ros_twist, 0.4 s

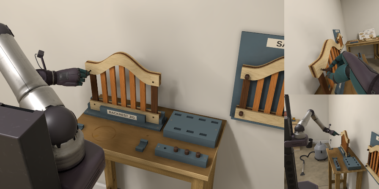R 598 216 1034, 84 -22 -50, -4 -94 34, 4, tips 15 34 124, 16 62 125, 7 45 63, -10 42 56, -22 42 51. Base. Camera -539 -475 1761, 79 29 -54, 34 -94 -2

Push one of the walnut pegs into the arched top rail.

twist: {linear: {x: 0.018, y: -0.002, z: 0.000}, angular: {x: 0.00, y: 0.00, z: 0.00}}
gripper: {position: 0.000}
thumb: {thumb_x: 0.000, thumb_y: 0.000, thumb_z: 0.000}
index: {index_x: 0.000, index_y: 0.000, index_z: 0.000}
middle: {middle_x: 0.000, middle_y: 0.000, middle_z: 0.000}
ring: {ring_x: 0.000, ring_y: 0.000, ring_z: 0.000}
little: {little_x: 0.000, little_y: 0.000, little_z: 0.000}
cmd_vel: {linear: {x: 0.000, y: 0.000}, angular: {z: 0.000}}
